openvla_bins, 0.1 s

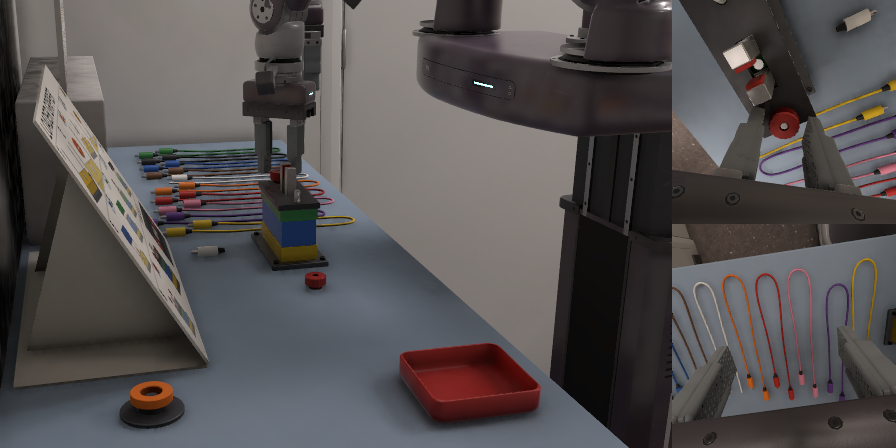R -59 -244 1486, -1 96 30, 33 28 -90, 94. L -82 -86 1288, -1 96 28, -94 -11 31, 37. Base. Camera 1264, 1 -96 -29

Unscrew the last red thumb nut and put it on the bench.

128 128 128 128 128 128 255 128 128 128 128 128 128 101 128 128 128
